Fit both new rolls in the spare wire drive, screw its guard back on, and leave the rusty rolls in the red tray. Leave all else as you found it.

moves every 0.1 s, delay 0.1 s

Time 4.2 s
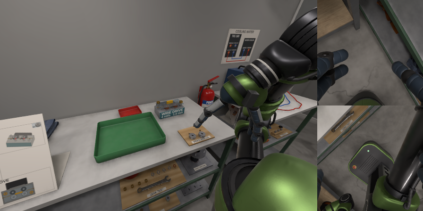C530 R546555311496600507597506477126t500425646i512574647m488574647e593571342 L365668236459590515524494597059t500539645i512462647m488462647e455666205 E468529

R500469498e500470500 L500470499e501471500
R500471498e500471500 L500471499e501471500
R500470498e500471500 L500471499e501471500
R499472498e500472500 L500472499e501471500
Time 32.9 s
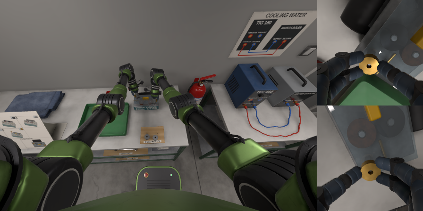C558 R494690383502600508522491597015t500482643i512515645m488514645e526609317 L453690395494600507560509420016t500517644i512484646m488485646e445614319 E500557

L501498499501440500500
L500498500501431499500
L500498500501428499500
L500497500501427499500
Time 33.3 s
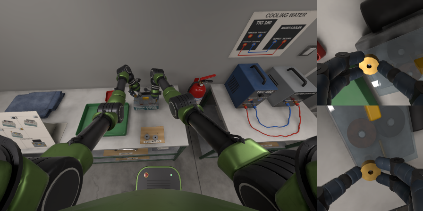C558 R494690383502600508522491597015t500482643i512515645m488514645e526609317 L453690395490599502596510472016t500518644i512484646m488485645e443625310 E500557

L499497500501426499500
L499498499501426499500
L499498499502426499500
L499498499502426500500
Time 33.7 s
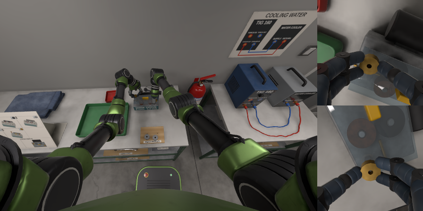C558 R494690383502600508522492597015t500482643i512515645m488514645e526609316 L453690395491599494585510551016t500518644i512484646m488485645e444634301 E500557

L499498499502430500500
L499498499502449500500
hold
hold
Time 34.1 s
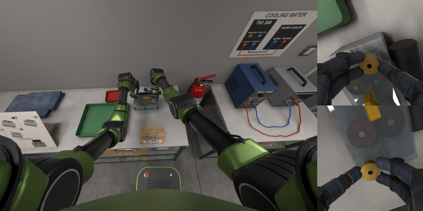C558 R494690383502600508522492597015t500482643i512515645m488514645e526609316 L453690395497600491532509594016t500518644i512485646m488485645e446638296 E500557

hold
hold
hold
Rt500515494i500487495m500489496 Lt500487495i500510496m500509497
R500498497500501500500t500499500i500499500m500499500 L499497498500501500500t500501500i500501500m500501500
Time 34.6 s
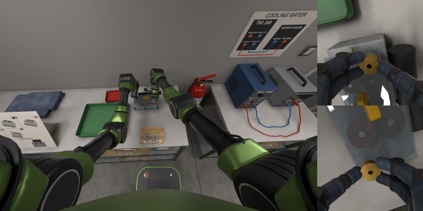C558 R494690383502600508522491597016t500481643i512515645m488514645e526609317 L453690395497600492527509596016t500518644i512484646m488485645e446638296 E500557

R500497497500503500500t500499500i500501500m500501500 L499497498500503500500t500501500i500499500m500499500
R500497497500509500500t500498500i500502500m500502500 L500497498500508500500t500502500i500497500m500497500
R499497498500525500500i500502500 L500497498500525500500t500502500i500496500m500496500
R500497498501544500500 L501497498500543500500i500497500
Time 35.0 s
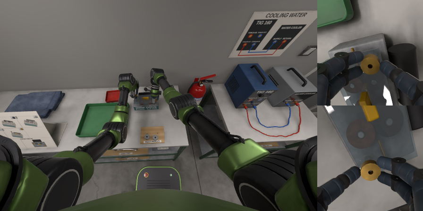C558 R494690383503600508532491594022t500479644i512518646m488517646e527611316 L453689395496600492536509593023t500522645i512482646m488482646e446638296 E500557

R500497498500557500500m500500499 L501498498500557500500
R500498498500564501500 L502499498500564500500t500500499
R500498498500566501500 L502499498500566500500
R500499498500566501500 L502498498500567499500
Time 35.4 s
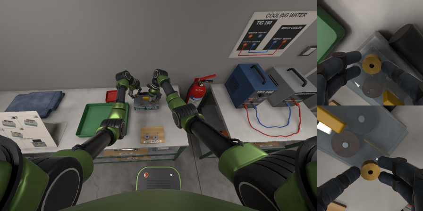C558 R494689383508600505584491554023t500478644i512518646m488518645e532623308 L453689395491599496586510550026t500523644i512480646m488480646e444634301 E500557

R501499498500566501500 L501498498500566499500
R500499498500566501500 L500498499499566499500i500498500m500499500
R500500499500566501500 L501499498499566499500
R500500499501566501500 L501499498499567499500t500499501m500499500
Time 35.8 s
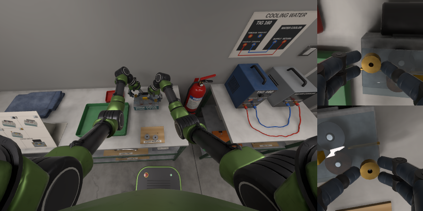C558 R494689383509600498598491482023t500478644i512518646m488517645e535633299 L453689395490599502597510478027t500523644i512479646m488480646e443625311 E500557

R501500499501566500500 L501500498499566500500
R501500499501563500500 L501499498499563500500
R500500500501546501500t500501499 L501498497499545500500
L502498496499526499500
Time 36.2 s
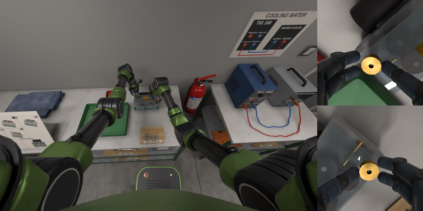C558 R495690383506600493564491424023t500478643i512518646m488517645e535637293 L453689395494600507561510421027t500523645i512478646m488479646e445613320 E500557

Rt500502499
Rt500501500 L501498497500503500500m500499500
Lt500501500i500499500m500498500
Lt500502500
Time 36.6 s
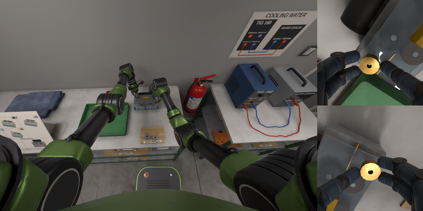C558 R494690383504600493557492419022t500479643i512518646m488517645e534637292 L453689395495600507554509416027t500522645i512478646m488478646e445612321 E500557

hold
Rt500500501i500497500m500500501 Lt500496500i500504500m500504500
R501499499500500499500t500513496i500487496m500490497 L500499498t500496500
Rt500525489i500478491m500480493 Li500504500
Lt500498500
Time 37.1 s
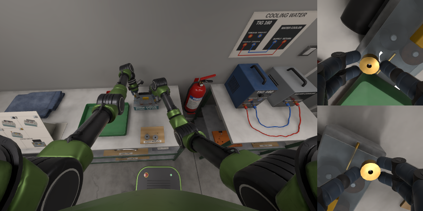C558 R494690383505600493558491419018t500481643i512516646m488515645e534637292 L453689395495600507554509416023t500521645i512480646m488481646e445611321 E500557

R501499498500488500500t500524489i500479491m500481493 Lt500488496i500508498m500508498
R501499498500466500500t500523490m500482493 Lt500479491i500515495m500515495
R500499497500445500500t500522490i500481492m500483493 Lt500478490i500516494m500515494
R500499497500433500500t500524489i500480491m500483492
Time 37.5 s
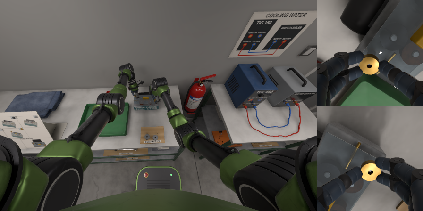C558 R494690383507600494572491432016t500481643i512515645m488514645e535636294 L453690395495600507554509416017t500518644i512483646m488484645e446611321 E500557

R500499497500428500500 Lt500482493i500514495m500512496
R500499497499427501500t500523490i500482492m500484493 Lt500484494i500512496m500511497
R501499497499426501500 Li500511496m500510497
R501499497499426501500t500522491m500485494 Lt500485495m500509497
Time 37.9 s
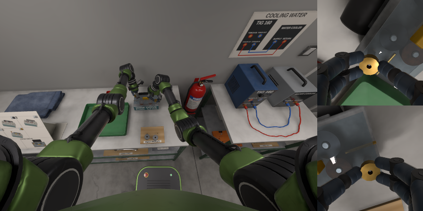C558 R494690383511599501599489503016t500481643i512515645m488514645e534630302 L453690395495600507554509416017t500518644i512484646m488484646e446612321 E500557

R501499497499426501500t500521491i500483493 Lt500486495i500510496
R501499497498426501500 Lt500487496i500509497m500508497
R501498497498431500500 Lt500488496m500507497
R501498497498441500500 Li500508497
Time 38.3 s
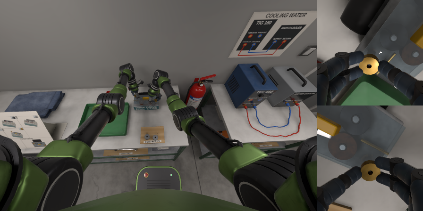C558 R494690383506599508565490576016t500481643i512515645m488514645e530617312 L453690395495600507554509416018t500519645i512483646m488484646e446611321 E500557

R501498497498457500500 Lt500489496m500506497
R501498497499474500500 Lt500490496i500507497m500506498
hold
Lt500489496i500508497m500507498
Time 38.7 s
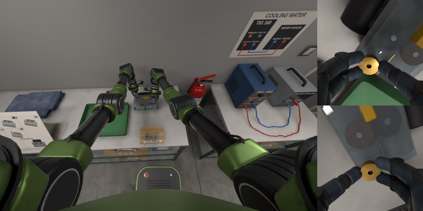C558 R494690383502600509524491597016t500481643i512515646m488514645e526609317 L453690395495600507554509416018t500519645i512483646m488484646e445611321 E500557

Lt500487496i500510497m500508498
Rt500515495i500488496m500490496 Lt500486495m500509497
R501499497t500513496i500490496m500491497
Ri500489496 L500498498t500487495m500508497
R501499497t500515494i500487495m500489495 L500498498500492500500
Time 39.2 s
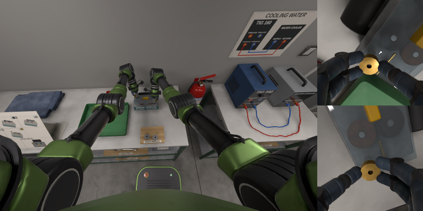C558 R494690383502600509522491597017t500481643i512515646m488515645e526609317 L453690395495600507554509416018t500519645i512483646m488484646e445611321 E500557

Rt500517493i500486494m500487495 L500498499500480500500t500489496i500508497m500507497
Rt500519493i500485494 L500498499501463500500
Rt500518493m500487495 L501498499501447500500m500506498
Rt500513496i500489496m500491497 L501498499501435500500m500506498
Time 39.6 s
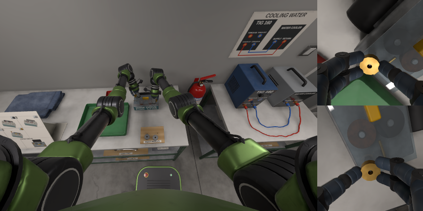C558 R494690383502600509522491597017t500481643i512515646m488515645e526609317 L453690395492600506578510438018t500519645i512484646m488484645e444617317 E500557

Rt500512496 L500498500501429499500t500487495i500508497m500507497
Ri500490496 L500498500501427499500
Ri500489496 L500498500501426499500
Rt500514495i500488496m500489496 L500498499501426499500
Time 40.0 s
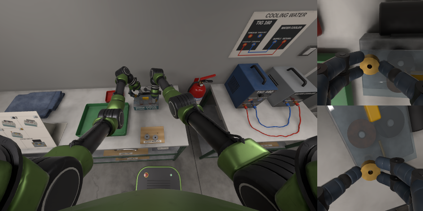C558 R494690383502600509522491597017t500481644i512515646m488515645e526609317 L453690395490599498599510513018t500519645i512484646m488484645e443629307 E500557

Rt500516494i500486495m500488495 L499498499501426499500t500486495i500509497m500508497
L499498499501426499500
Ri500487495 L499498499502427500500
Rm500489496 L500498499502439500500
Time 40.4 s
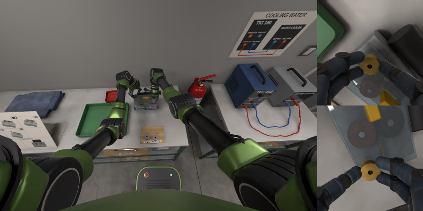C558 R494690383502600508522491597017t500481644i512515646m488515645e526609317 L453689395495600492557510582018t500519645i512484646m488485645e445636298 E500557

L500498499502461500500
L500498499
hold
hold
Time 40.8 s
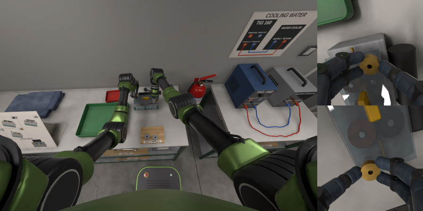C558 R494690383502600508522491597017t500481644i512515646m488515645e526609317 L453689395498600492527508596017t500519645i512484646m488485645e446638296 E500557

hold
R501499497500501500500t500511496i500491497m500492497 Lt500490497i500506498m500505498
Rt500504499i500497499m500497499 L500498498500501501500t500497499i500502499m500502499
R501498497500503500500t500499500i500501500m500501500 L500498498500503501500t500501500i500499500m500499500
R501498497500508500500t500498500i500502500m500502500 L500497498500508500500t500502500i500498500m500498500
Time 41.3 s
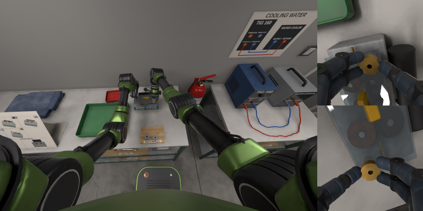C558 R494690383503600508523491597018t500480644i512516646m488516645e526609317 L453689395498600492527508596019t500520645i512483646m488484645e447638296 E500557

R500498498501525500500t500497500i500503500m500503500 L500497498500525500500t500503500i500497500m500497500
R500498498501544500500 L501497498500544500500i500497500m500497500
R500497498501558500500 L502498498500558500500
R501498498500564501500t500501500i500502500m500502500 L502498499500564500500
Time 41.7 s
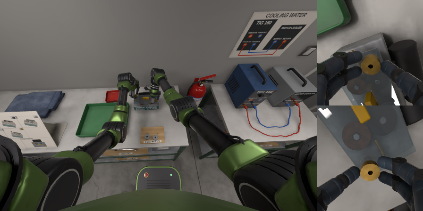C558 R494689383506600508551490585024t500477644i512519646m488519646e530617312 L453689395494600493555509583026t500523645i512480646m488481645e445636298 E500557

R501498498500566501500t500501501i500504500m500503501 L502498499500565500500
R500499498500566501500t500499501m500504501 L502498499500566499500
R500499499501566501500 L501498499500566499500
R500499499501566501500 L500498498500567499500i500498500m500498500
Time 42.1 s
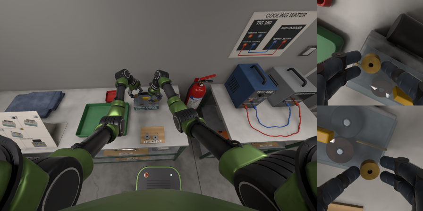C558 R494689383510599502595490528028t500477645i512522646m488522646e534628303 L453689395490599498596510525027t500524645i512480646m488480646e443630306 E500557

R500499499501566501500 L500499498499566499500i500497500m500497501
R500500498501566501500t500499501 L501499498499566499500t500501500
R500500499501566501500 L501500498499566500500
R500501499501563501500 L501500497499563500500
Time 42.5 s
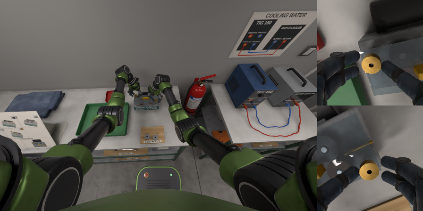C558 R495689383509599495589490456030t500476645i512523646m488523646e535635295 L452689395492600505588510453030t500524645i512477646m488478646e444619316 E500557

R500500500502545501500m500501500 L502499497499546500500m500499500
R499499499501525501500
R500499499501510500500
L500498497500503500500
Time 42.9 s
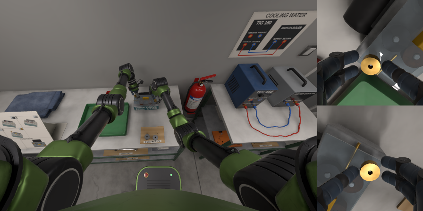C558 R494690383505600493559491419031t500476646i512523646m488523646e534637292 L453689395495600507555509417031t500525645i512477646m488477646e445611321 E500557

L500498497
hold
hold
Rt500506500i500495500m500495500 Lt500496500i500504500m500505500
R500499499500499500500 L501499497
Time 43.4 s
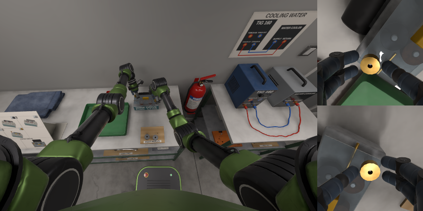C558 R494690383505600493557491418030t500476646i512523646m488523647e534637292 L453689395495600507554509416030t500524645i512477646m488477646e445611321 E500557

Rm500495500 Lt500496500i500504500
R500499499500496500500t500503498i500499499m500499499 Li500501500
R501499498500477500500t500508496i500496498m500496498 Lt500489496i500508497m500508497
R501499497499455500500t500502499i500500501m500499500 Lt500479491i500515494m500516494
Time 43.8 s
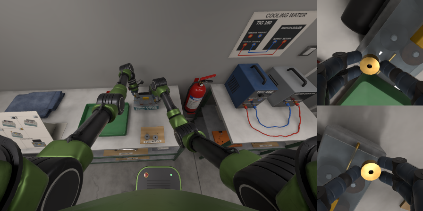C558 R494690383506600493560491420021t500480645i512518646m488518646e534637293 L453689395495600507554509416022t500521645i512481646m488482646e446612321 E500557

R501499497499438500500t500507499i500496500m500496500 Lt500483492i500512495m500513495
R500498497500430501500t500515495i500491498m500491498 Lt500483492i500512496m500512495
R500499497500427502500t500523490i500485494m500485494 Lt500482492m500513495
R500499497499426502500t500519492i500489496m500489496 Li500513495
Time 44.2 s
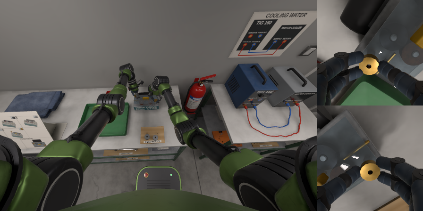C558 R494690383510599498596490473018t500481645i512516646m488515646e535633298 L453690394495600507554509416017t500518644i512483645m488484645e446612320 E500557

R501498497499426501500t500514495i500492497m500493497 Lt500481492i500514495m500514495
R501498497499426501500t500512496i500494498m500494498
R502498497499426501500t500511497i500495498m500495498
R502498497499428501500t500510497
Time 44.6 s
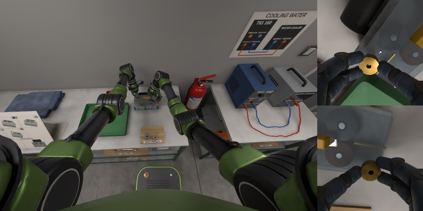C558 R494690383509599506584490553018t500481645i512516646m488516646e532623308 L453690395495600507554509416017t500518644i512483645m488484645e446612321 E500557

R502498497498436501500i500495498
R502498497498448500500t500509497i500496499m500496499
R501498497499466500500 Lt500482492i500513495m500513494
R501498497499482500500
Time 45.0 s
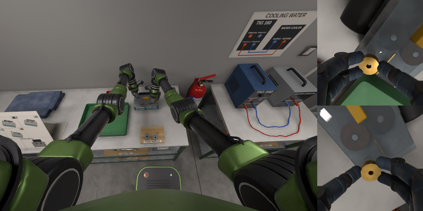C558 R494690383503600508532491594018t500481645i512516646m488516646e527610316 L453690395495600507554509416017t500518644i512483645m488484645e446612321 E500557

hold
hold
hold
hold
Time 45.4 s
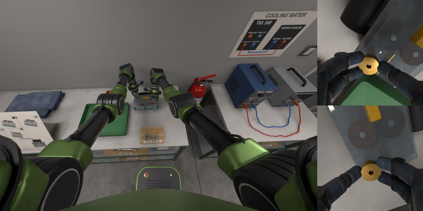C558 R494690383502600508522492597018t500481645i512517646m488516646e526608317 L453690395495600507554509416017t500518644i512483645m488484645e445612321 E500557

Rt500508498
L500497498500498500500
L501497499500486500500
Rt500507498i500496499m500496499 L501497499500472500500
Ri500497499m500497499 L501497499501454500500
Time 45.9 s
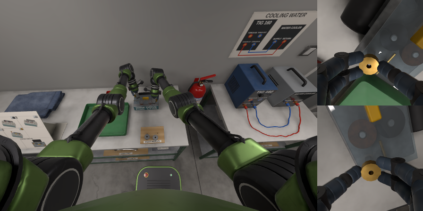C558 R494690383502600508522492597018t500481645i512517646m488516646e526608317 L453690395494600507560509420017t500518644i512484645m488484645e445613319 E500557

Rt500506498 L501497500501441500500
Ri500498499 L501497500501432499500
Rt500505498m500497499 L500497500501428499500
L500497500501426499500t500481492i500514495m500514495
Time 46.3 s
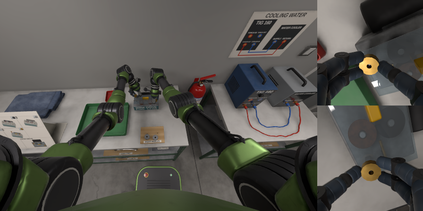C558 R494690383502600508522492597019t500481645i512517646m488517646e526608317 L453690395490600502596510472017t500518644i512484645m488485645e443625310 E500557

Rt500506498i500497499 L500497500501426499500
Rt500509497i500495498m500495498 L499497500501426499500
Rt500510496i500494498m500494498 L499497499501426499500
Rt500511496 L499498499501426500500t500482492i500513495m500512495
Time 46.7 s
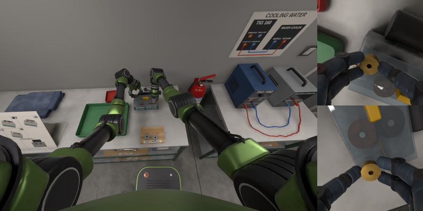C558 R494690383502600508522492597018t500481645i512516646m488516646e526608317 L453689395492600495585510552017t500518644i512484645m488485645e444634301 E500557

Rt500512496i500494498m500493498 L499498499502430500500
Rt500513496i500493498m500492498 L499498499502449500500t500483493i500511496m500510496
hold
Rt500512496
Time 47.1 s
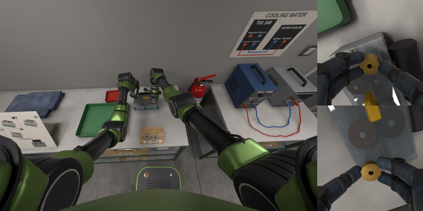C558 R494690383502600508522492597018t500482645i512516646m488516646e526608317 L453689395497600491532509594017t500519644i512484645m488485645e446638296 E500557

R501498498t500511496m500493497
Rt500510497i500495499m500494498
Rt500509497 Lt500484494i500510496m500510496
Rt500508497m500495498
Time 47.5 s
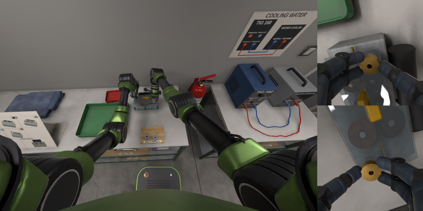C558 R494690383502600508522492597018t500481645i512516646m488516646e526608317 L453689395498600492527508596017t500519644i512484645m488485645e446638296 E500557

Rt500504498i500498499m500497499 Lt500492497i500505498m500505498
Rt500501500i500500499m500499500 Lt500500499i500501500m500501500
R501498498501502500500t500499500i500502500m500502500 L500497498500502500500t500501500i500499500m500499500
R501497497501504500500t500498500i500503500m500503500 L500497498500504500500t500502500i500497500m500498500
R501497497501516500500t500497500i500504500m500504500 L500497498500516500500t500501500m500497500
R501498498500535500500 L501497498500534500500t500501500
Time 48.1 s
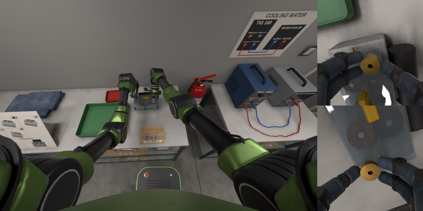C558 R494689383503600508528491596024t500478645i512519646m488519646e527610316 L453689395497600492532508594023t500522644i512481645m488482646e446638296 E500557

R501498498500552500500i500503500m500503500 L501498498500551500500
R501498498500561500500t500499500i500502501 L502498498500561500500
R500498497500565501500t500499500i500502501m500502501 L502499498500565500500
R500499498500566501500m500502501 L502498499500567500500
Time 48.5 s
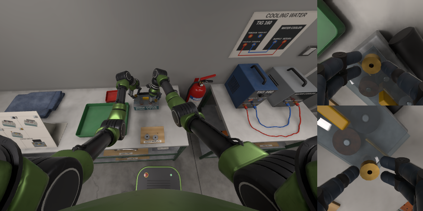C558 R494689383508600506578490562029t500476645i512522646m488522646e532622309 L453689395492600495580510559025t500523644i512481645m488481646e444634300 E500557

R500499498500566501500i500501500 L501499499500567499500t500499499
R500499498500566501500 L501498499500567499500
R500499499500566501500 L501499498500566499500
R500500499501566501500 L501499498500566499500
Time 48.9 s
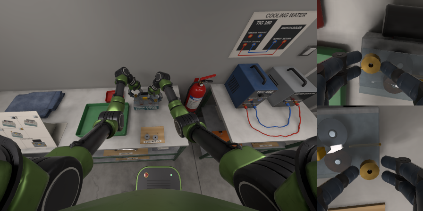C558 R495689383510600499599490492030t500476646i512523646m488523647e535631300 L453689395490600502599510488025t500523644i512481645m488481646e443626309 E500557

R500500499501566500500 L501499497499566499500
R500500499501566500500 L500499497499566500500
R500500499501555501500 L501499497499555500500
R500500500502535501500 L501499497499535500500t500500501
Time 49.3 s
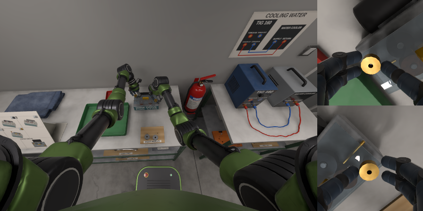C558 R495689383507600493569490428030t500476646i512523646m488523647e535637294 L452689395494600507566510425025t500523644i512481645m488481646e445615319 E500557

hold
R500499499 Li500498500m500498500
Lt500501501i500497501m500497501
Li500497501m500497501
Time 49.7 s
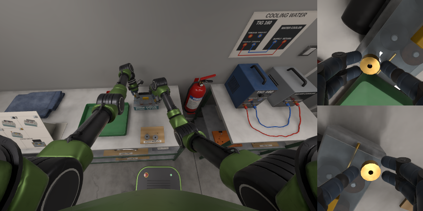C558 R494689383505600493558492419030t500476646i512523646m488523647e534637292 L453689395495600507554509417027t500523645i512479646m488479646e445611321 E500557

Rt500504500i500496500m500495500 L501498497500500500500t500498501i500502501m500503501
R500500498499500500500t500505500i500495500 Lt500496500i500504500m500504500
R500500498499501500500t500505500m500495500 L501498497500501500500t500496500i500504500
Rt500503499i500498499m500498499 Lt500492498i500506499m500506498
R501500498500497500500t500509496i500494498m500494497 Lt500485494i500511496m500512495
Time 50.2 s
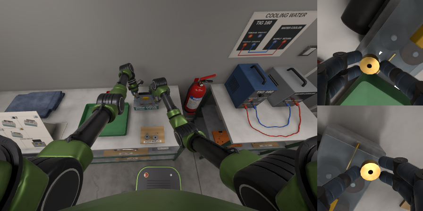C558 R494690383505600493557491419022t500479646i512519646m488518647e534637292 L453689395495600507554509416021t500520645i512482646m488482647e446611321 E500557

R501499498500477500500t500510496i500494498m500493497 Lt500487495i500509497m500510497
R501499498500455500500t500510496i500494498 L500498498t500489496
R501499497500438500500t500516493i500490496m500490496 Lm500508498
R501498497500430500500t500517493i500489496m500490496
